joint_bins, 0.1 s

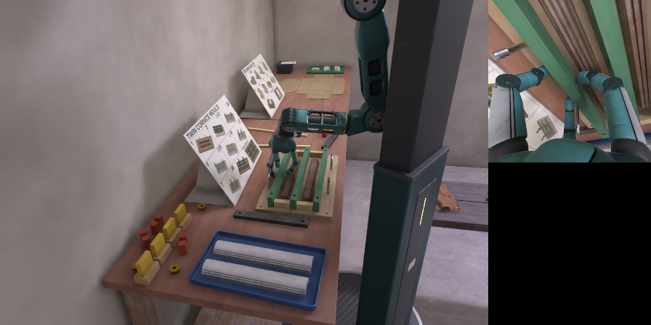R joints -41 -17 113 -39 -78 -108, 304 99 50, 6 2 -100, -88 47 -4, 56, tips 0 -43 152, 20 11 153, -37 21 153. Torso joints 829. Base. Camera -483 917 701, 68 -56 -47, -66 -75 -8

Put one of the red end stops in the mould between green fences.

128 128 128 128 128 128 90 128 128 128 128 128 128 128 128 128 128 128 128 128
